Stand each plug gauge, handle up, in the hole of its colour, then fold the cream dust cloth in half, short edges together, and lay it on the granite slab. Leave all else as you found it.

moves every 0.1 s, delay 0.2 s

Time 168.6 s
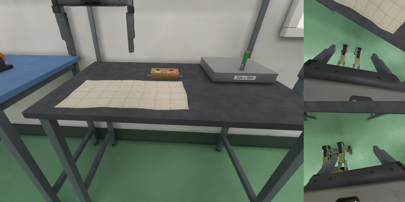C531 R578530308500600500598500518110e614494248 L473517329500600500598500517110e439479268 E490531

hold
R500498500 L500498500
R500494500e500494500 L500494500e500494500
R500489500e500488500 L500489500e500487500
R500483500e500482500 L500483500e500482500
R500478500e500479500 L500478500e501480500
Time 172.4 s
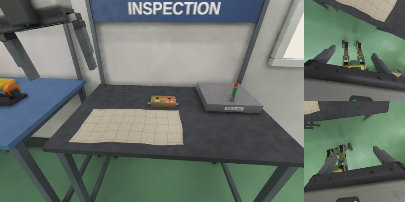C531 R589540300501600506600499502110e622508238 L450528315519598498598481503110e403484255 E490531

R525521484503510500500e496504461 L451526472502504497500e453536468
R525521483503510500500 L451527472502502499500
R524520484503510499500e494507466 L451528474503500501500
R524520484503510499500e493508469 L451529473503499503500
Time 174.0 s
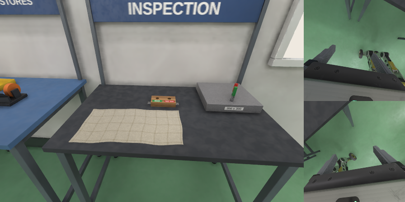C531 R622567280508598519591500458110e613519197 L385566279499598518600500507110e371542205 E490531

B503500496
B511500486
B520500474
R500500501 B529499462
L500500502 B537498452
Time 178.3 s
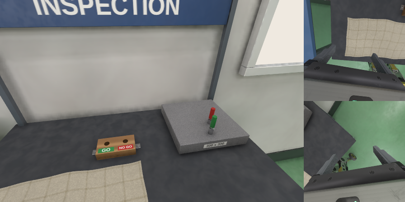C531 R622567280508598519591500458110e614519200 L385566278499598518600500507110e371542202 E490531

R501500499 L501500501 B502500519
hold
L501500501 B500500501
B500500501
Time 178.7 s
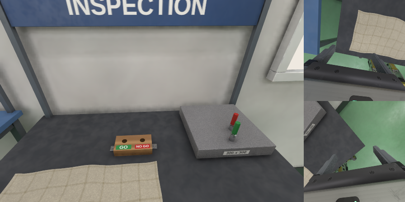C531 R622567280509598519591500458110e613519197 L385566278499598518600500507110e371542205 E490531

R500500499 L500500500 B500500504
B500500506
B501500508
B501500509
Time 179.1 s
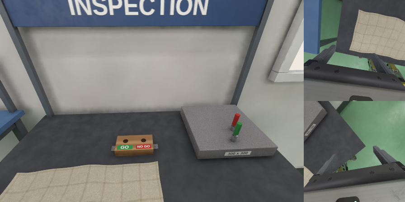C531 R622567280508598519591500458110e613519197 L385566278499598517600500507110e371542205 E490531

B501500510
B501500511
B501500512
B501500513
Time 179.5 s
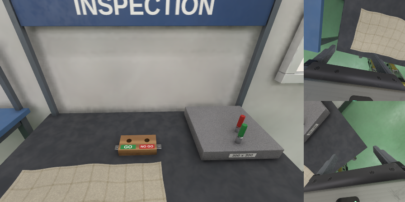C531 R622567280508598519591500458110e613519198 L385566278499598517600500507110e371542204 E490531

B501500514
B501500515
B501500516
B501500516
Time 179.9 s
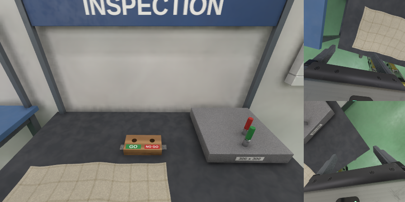C531 R622567280508598519591500458110e613519198 L385566278499598517600500507110e371542204 E490531

B502500516
B502500517
B501500518
B501500518
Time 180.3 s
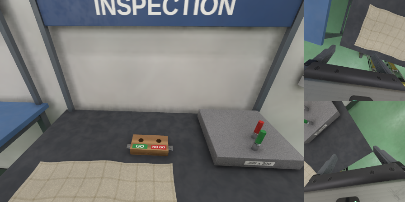C531 R622567280508598519591500458110e613519197 L385566278499598517600500507110e370542205 E490531

B501500517
B502500517
B502500517
B501500517
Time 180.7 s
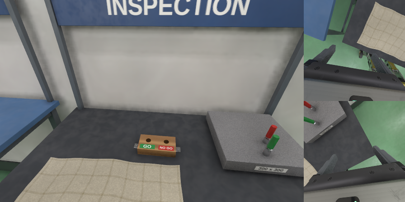C531 R622567280508598519591500458110e613519198 L385566278499598517600500507110e371542204 E490531

B501500516
B501500515
B501500515
B501500514
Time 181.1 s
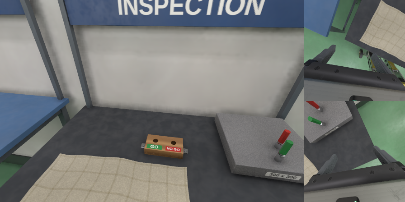C531 R622567280508598519591500458110e613519198 L385566278499598518600500507110e371542204 E490531

B501500512
B501500511
B501500510
B501500509
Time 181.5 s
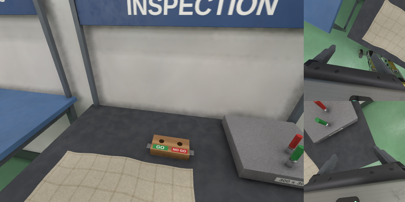C531 R622567280508598519591500458110e613519197 L385566278499598517600500507110e370542205 E490531

B501500508
B500500506
B500500504
B500500503
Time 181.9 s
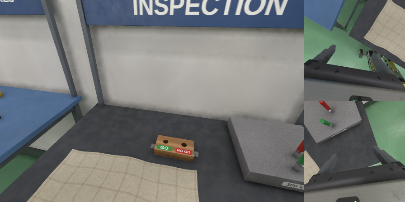C531 R622567280508598519591500458110e613519197 L385566278499598517600500507110e371542204 E490531

hold
hold
hold
hold
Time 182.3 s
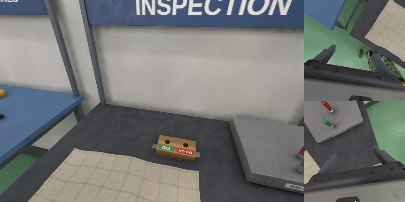C531 R622567280508598519591500458110e613519197 L385566278499598517600500507110e370542205 E490531

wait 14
E493510
E478534
E460561
E450577
E453571
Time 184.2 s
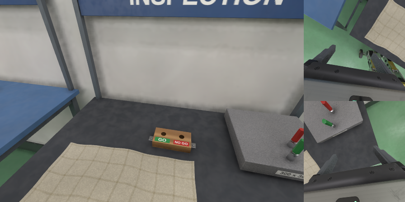C538 R618565290507598519594500465110e615517207 L382564271497598517599500514110e372539196 E486537

E469547
hold
hold
hold
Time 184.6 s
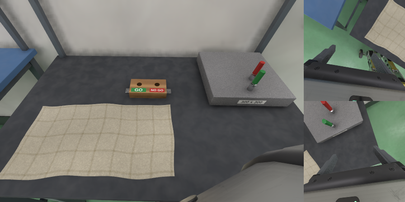C552 R606559311504598520598500480110e617511228 L376558255495598517595500530110e379534180 E476551

hold
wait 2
R496502508501499500493
R491505516502498500479
R487508526502496500500
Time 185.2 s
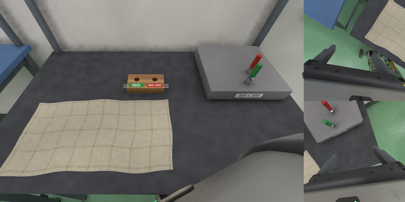C552 R605560313504598521598500481103e617511230 L376558254495598517595500530110e379533179 E476552

R483509533503495499484
R481510538504495499500
R480511540504495499486
R480510539504495500500
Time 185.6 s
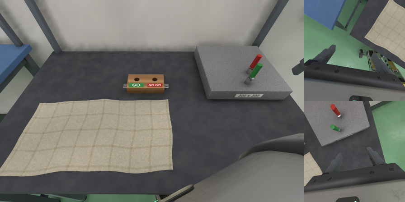C552 R599563324503597524599500487073e620512244 L376558254495598517595500530110e379533179 E476552

R481509536503495500493
R485507528503496500500e501510529
R490506520503497500500
R495503510
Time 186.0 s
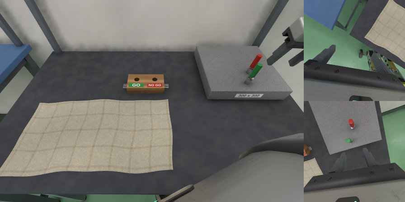C552 R591567340501596529600500494052e622515260 L376558254495598517595500530110e379533179 E476552

R498501503
hold
hold
hold
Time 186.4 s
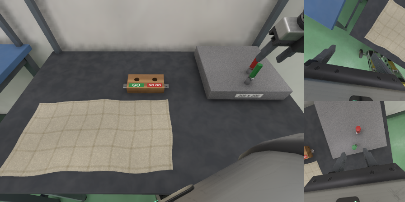C552 R589569344501595531600500496052e622516263 L376558254495598517595500530110e379534179 E476552

R500509502500500499497
R500519506500500499494
R501527509
R501530509
R500528508
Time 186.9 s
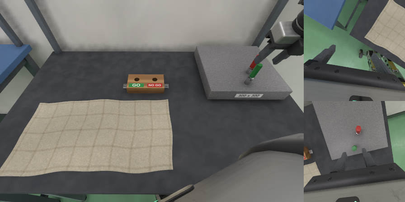C552 R589576346502595531600500496046e621516265 L376558254495598517595500530110e379534179 E476552

R500522507
R500512504
R500504501500499500497
R501500500500499500497
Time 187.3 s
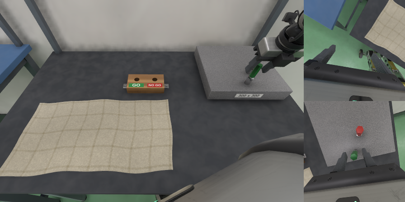C552 R589585349501595531600500496046e621518269 L376558254495598517595500530110e379534179 E476552

R500500500500500500460
R500500500500501500460
R500500499500500500482
hold
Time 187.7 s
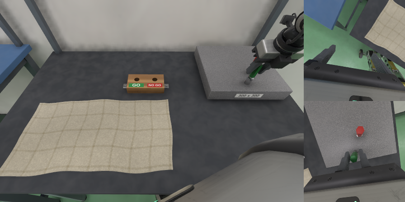C552 R589585349501595531600500497018e621517269 L376558254495598517595500530110e379534179 E476552

hold
hold
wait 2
R498489501
R493479501
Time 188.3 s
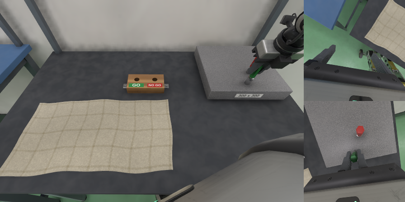C552 R589585349501595531600500497018e621517269 L376558254495598517595500530110e379534179 E476552

R476478502501498500500
R459483504501496500500
R449491506502495500500
R446498506502494501500
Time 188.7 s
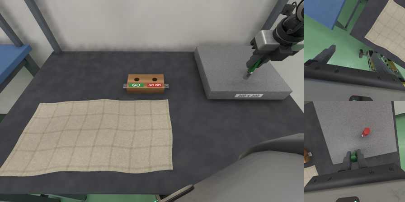C552 R579577350501595532600500500018e620519273 L376558254495598517595500530110e379534179 E476552

R444501505502494501500
R444500505502494500500
R444500505502494500500
R444500505502494501500e473519541
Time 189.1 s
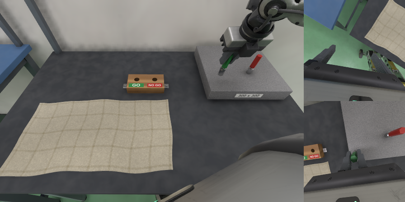C552 R555577353497594535600500508018e614527290 L376558254495598517595500530110e379533179 E476552

R444501505502495501500e469515540
R445500506503495501500e464516538
R445500505502494501500e461516535
R445501504502494501500e458513532
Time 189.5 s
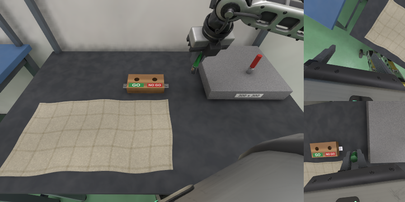C552 R531577355494593537599500516018e601535307 L376558254495598517595500530110e379533179 E476552

R444501505503494501500e456510529
R444500505502494501500
R445500505502494500500
R446502505503495500500
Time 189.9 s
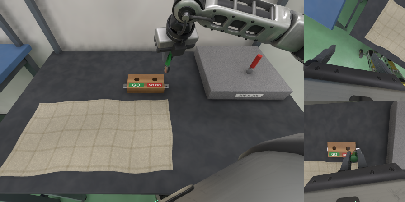C552 R507577357489591539597501525018e582540320 L376558254495598517595500530110e379533179 E476552

R453510504502495501500
R463518503501496501500
R478524502501498501500
R491523501
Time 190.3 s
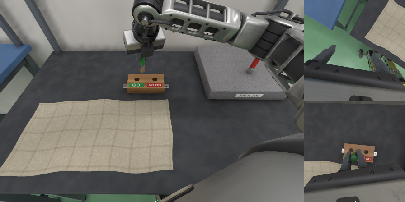C552 R485583359486590541595500532018e564543326 L376558254495598517595500530110e379533179 E476552

R499515500
R501505500500499500500
R501500500
hold
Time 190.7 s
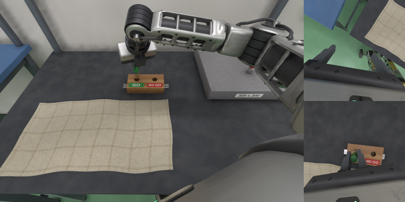C552 R484588359486590541595500532018e563546326 L376558254495598517595500530110e379533179 E476552

hold
R500501501503501501500
R499503503506501502500
R499504503508500502500
R498503503507500502500
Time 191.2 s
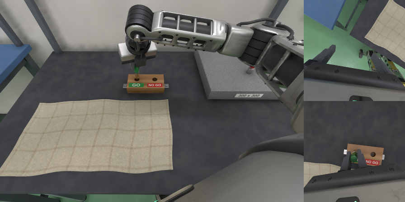C552 R484588360485589544595500532018e563547325 L376558254495598517595500530110e379533179 E476552

R499501502504500502500
hold
hold
hold
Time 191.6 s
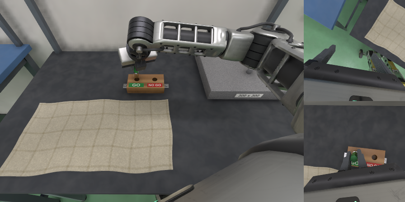C552 R483589361483584551595500532018e565548325 L376558254495598517595500530110e379533179 E476552

hold
R500501499497500498500
R501502498492500496500
R500503498491500497500
R500504499495500499500
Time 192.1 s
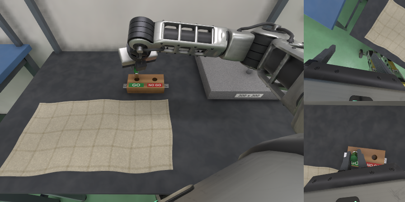C552 R483590360485588546595499532018e563547325 L376558254495598517595500530110e379533179 E476552

R500505498498500499500
R501504497499500499500
R501504499497500499500
R500503502495500499500
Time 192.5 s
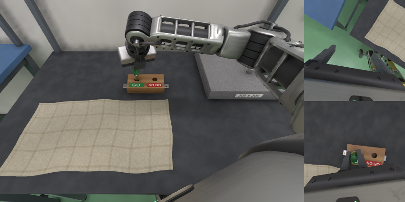C552 R483592360487590541595499532018e562547325 L376558254495598517595500530110e379533179 E476552

R500503502494500498500
R499502502495500497500
R499503503495500498500
R499504503495500498500
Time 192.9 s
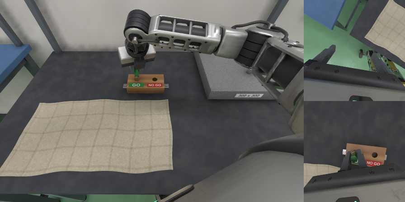C552 R483593360488593535595500532018e560547326 L376558254495598517595500530110e379533179 E476552

R500504502
R500504501
R500505501
R500506501
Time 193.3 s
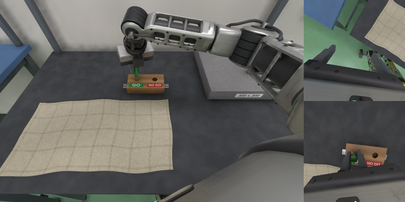C552 R483595361490595530595500533018e558547326 L376558254495598517595500530110e379533179 E476552

R501506501
R501504501500500500500
hold
hold
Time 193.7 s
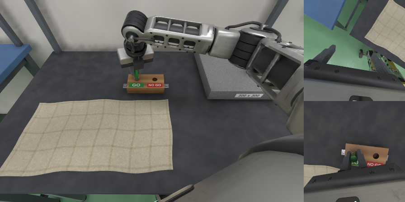C552 R483597361490595530595500533018e558548326 L376558254495598517595500530110e379533179 E476552

R500500500
hold
hold
hold
R500501501500500500524
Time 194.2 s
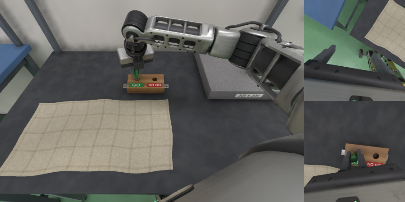C552 R483597361490595530595500533018e558548326 L376558254495598517595500530110e379533179 E476552

hold
hold
hold
R500498499
R500490499
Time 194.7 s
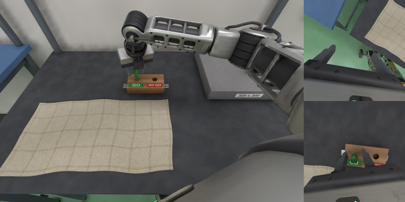C552 R483597362490595530595500533042e558548326 L376558254495598517595500530110e379533179 E476552

R502480499
R507468498500501500503
R516461497500502500500
R531469498500503500500
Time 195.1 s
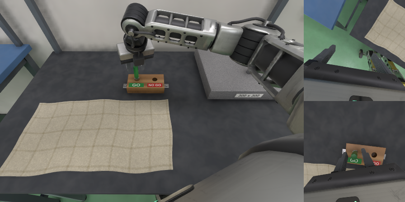C552 R484589361490595530595500532042e559544327 L376558254495598517595500530110e379533179 E476552

R545483499500505500500
R552491499499506500500
R553494499499506500500
R553495500500506500500
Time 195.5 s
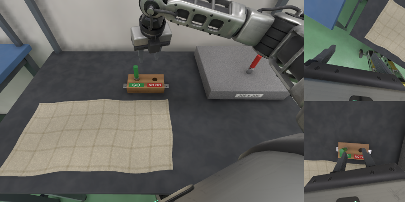C552 R502579360492595530597500526045e574540324 L376558254495598517595500530110e379533179 E476552

R553496500500507499503
R554496500500507499500
R553495499499506500500
R553495499499506500500
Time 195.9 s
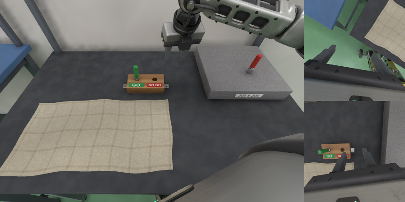C552 R525577360495595531599500516048e593537314 L376558254495598517595500530110e379533179 E476552

R553495500500506500500
R553495500500506500500
R554495499500506499503
R554494500500506499500
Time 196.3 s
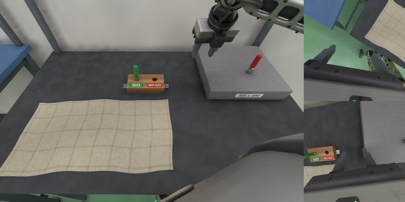C552 R548575360498595531600500507048e608531300 L376558254495598517595500530110e379534179 E476552

R553495500500507500500
R553495499500507500500
R553495499500506500500
R552495500500506500500
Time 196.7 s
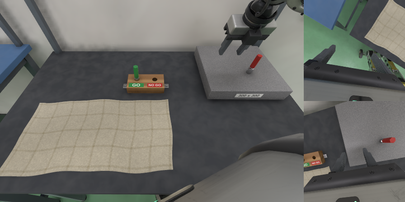C552 R572572359501595531600500497051e616525286 L376558254495598517595500530110e379533179 E476552

R549495500500506500500
R540496499500505500500
R528497499
R515499500500502499500
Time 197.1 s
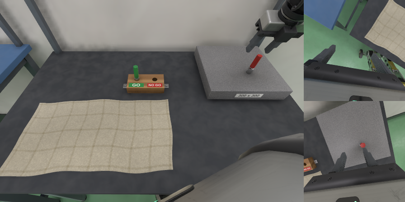C552 R592570359503595531599500489051e620520276 L376558254495598517595500530110e379533179 E476552

hold
hold
hold
hold
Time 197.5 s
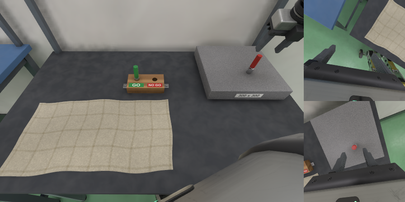C552 R596570359504595531599499488051e620520274 L376558254495598517595500530110e379533179 E476552

R500509503
R501519506500500500495
R501527508
R501531509500499501500
R501528508
